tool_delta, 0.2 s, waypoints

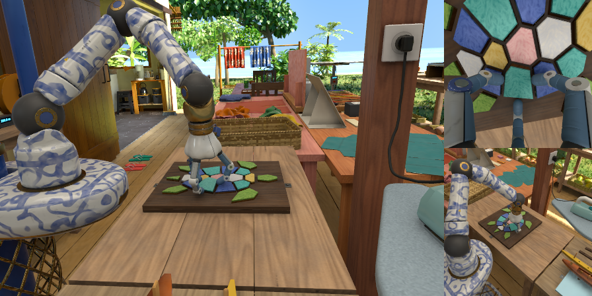R -53 320 745, 2 99 12, 62 8 -78, 52, tips 0 -34 137, 29 16 136, -30 17 136. Base. Camera 348, -1 28 96, 100 4 0

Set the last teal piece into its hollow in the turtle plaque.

R501499488500500500528t500483509i516510513m488507511 B500500500
